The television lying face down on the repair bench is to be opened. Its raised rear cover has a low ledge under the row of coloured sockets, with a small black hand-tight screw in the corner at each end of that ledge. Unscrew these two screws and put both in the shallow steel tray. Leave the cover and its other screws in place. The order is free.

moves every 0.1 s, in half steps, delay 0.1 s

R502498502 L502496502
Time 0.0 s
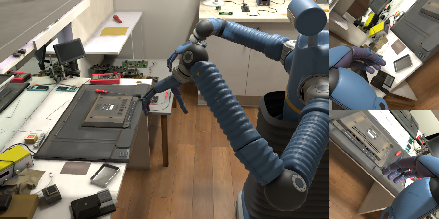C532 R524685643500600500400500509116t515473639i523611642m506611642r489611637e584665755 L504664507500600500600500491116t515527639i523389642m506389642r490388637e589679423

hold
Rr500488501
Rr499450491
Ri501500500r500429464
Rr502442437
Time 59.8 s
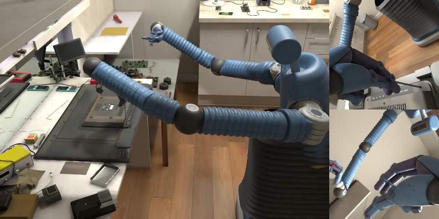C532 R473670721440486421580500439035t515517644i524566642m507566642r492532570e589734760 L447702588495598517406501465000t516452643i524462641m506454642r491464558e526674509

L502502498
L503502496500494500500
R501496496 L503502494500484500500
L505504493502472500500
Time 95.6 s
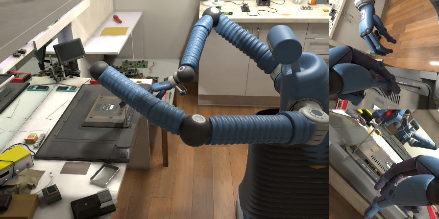C532 R485723615466594499406466495035t515517644i524566642m507566642r492532570e569642726 L449702585487599512436501423000t515450643i523464639m505454643r491464558e532674489

hold
L500504502
R502496500
L502504500
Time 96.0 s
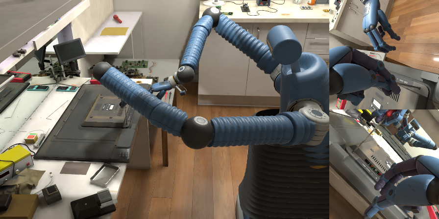C532 R484723615466594499406466495035t515517644i524566642m507566642r492532570e569642726 L449702585487599511438501421000t515450643i523464639m505454643r491464558e532674489

L506504499500476500500
L513506496498436500500e524492443
L517506495498406500500e540476419
L521506497500398500500t496476491e547460425
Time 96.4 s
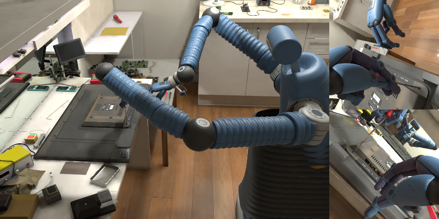C532 R484723615466594499406466495035t515517644i524566642m507566642r492532570e569641726 L450702584485599506463500407000t515450643i523464639m505454643r491464558e537671478

R500498500e495504495 L520506499500402500500e544446444
L518506503500410500500e537436470
R500490500 L517506507500414500500t504473491m500519489e534424489
L517506509500416500500e529420509
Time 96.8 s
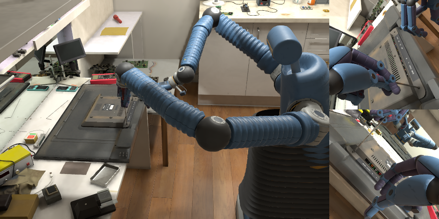C532 R484723615465594499406465495035t515517644i524566642m507566642r492532570e569641726 L454702584484599496529501404000t515451643i523464639m505455642r491464558e546657470

L514506512498416500500e521418530
L514506514498416500500e516416547
L512506516498414500500e509418566
L510506516498412500500e502426584
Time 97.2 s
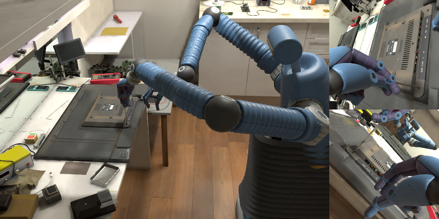C532 R484723615466594499406466495035t515517644i524566642m507566642r492532570e569641726 L456702585489599489578501437000t515450643i523464639m505454642r491464558e551639477

L507506517496404497500e493434602
L505506521498396498500e481454616
L500506522498392500500e464486618
L497506520498392500500e459502623
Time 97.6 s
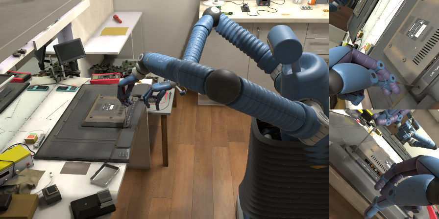C532 R485723615466594499406466495035t515517644i524566642m507566642r492532570e569641726 L458702589500599485600501501000t516450643i523464639m505454642r491464558e549628497

R500496498 L491506517498392498500e462504630
L489506514498392498500e466510632
L488506512498392498500t502474491e463526628
L486506510498390498500e462542617
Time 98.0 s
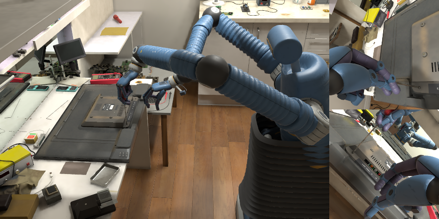C532 R484723615466594499406466496035t515517644i524566642m507566642r492532570e569641726 L456702592511599489572500570000t516450643i523464639m505454642r491464558e543629521

L483506505498390498500e460556605
L484506501498392498500e460566593
L486508498498402498500e475550591
L489508494498412498500e499520603
